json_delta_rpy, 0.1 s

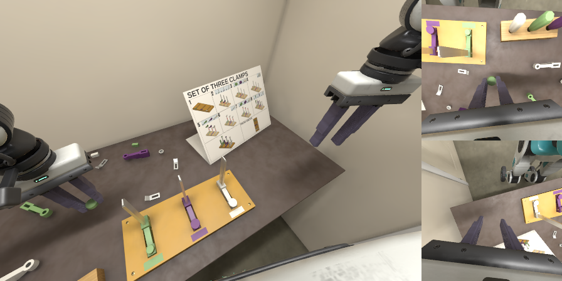R 339 -370 1068, 0 0 -100, 15 99 0, 50. L 362 252 957, 0 0 -100, -44 90 0, 26. Base. Camera 149 -18 1338, 68 -15 -72, -22 -97 0

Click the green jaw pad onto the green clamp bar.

{"left": {"grip": 0.00}, "base": {"forward": -5.1, "left": 0.0, "turn_left": -0.3}}
